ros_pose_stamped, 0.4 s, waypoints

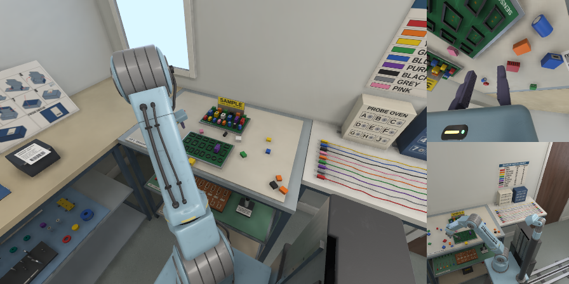R 436 -398 77, 4 -33 -94, 54 80 -26, 40. Base. Head -63 43. Camera -23 111 626, 33 -65 -68, -89 -45 0
pose: {position: {x: 0.4360, y: -0.3981, z: 0.0774}, orientation: {x: 0.273, y: 0.947, z: -0.155, w: 0.068}}
gripper: {position: 0.0397}
base: {forward: 0.0000, left: 0.0000, turn_left: 0.000}
head: {pan: -1.099, tilt: 0.751}

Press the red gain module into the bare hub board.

pose: {position: {x: 0.5001, y: -0.3979, z: 0.0575}, orientation: {x: 0.360, y: 0.889, z: -0.102, w: 0.266}}
gripper: {position: 0.0403}
base: {forward: 0.0001, left: 0.0000, turn_left: 0.000}
